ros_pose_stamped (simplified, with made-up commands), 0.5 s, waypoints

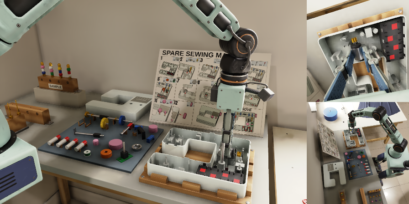R 498 -337 76, 1 1 -100, -97 -26 -1, 26. Base. Camera -104 -544 449, 74 56 -37, 60 -80 -2
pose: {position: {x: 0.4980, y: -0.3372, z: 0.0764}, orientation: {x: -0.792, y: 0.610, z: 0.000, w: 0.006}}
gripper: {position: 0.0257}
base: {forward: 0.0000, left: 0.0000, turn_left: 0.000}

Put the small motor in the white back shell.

pose: {position: {x: 0.4978, y: -0.3362, z: 0.0744}, orientation: {x: -0.792, y: 0.610, z: 0.000, w: 0.006}}
gripper: {position: 0.0407}
